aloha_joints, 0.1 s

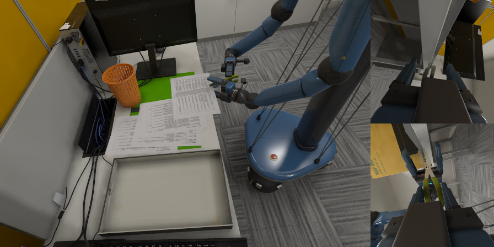R joints 4 5 45 89 -90 -38, 378 -15 743, 6 100 -1, -3 -1 -100, 47. L joints -18 -11 65 160 -37 -74, 465 45 753, 87 -49 -2, 2 -1 100, 76. Torso joints 673. Base. Camera 402 849 1436, 18 -62 -76, -98 -14 -11
[-0.309, -0.198, 1.140, 2.788, -0.639, -1.286, 0.81, 0.077, 0.080, 0.792, 1.550, -1.578, -0.668, 0.50, 0.673, 0.000, 0.000, 0.000]

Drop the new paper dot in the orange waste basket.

[-0.237, -0.237, 1.183, 2.595, -0.670, -1.139, 0.81, 0.076, 0.078, 0.797, 1.550, -1.578, -0.664, 0.63, 0.673, 0.000, 0.000, 0.000]
